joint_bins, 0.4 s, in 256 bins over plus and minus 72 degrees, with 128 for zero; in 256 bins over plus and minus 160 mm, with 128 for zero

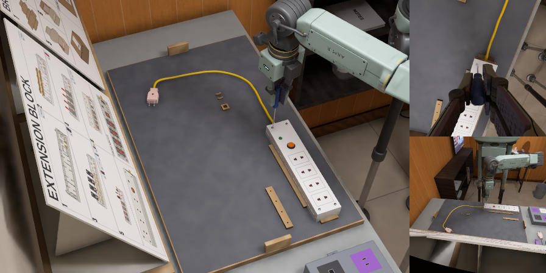R joints -73 111 69 127 59 90 11, 571 0 160, 2 -6 -100, -94 -34 1, 14. Torso joints 607. Base. Camera 972 861 1124, -17 -63 -76, -96 28 -2

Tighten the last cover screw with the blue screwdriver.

129 128 127 130 132 129 38 11 129 128 128 128
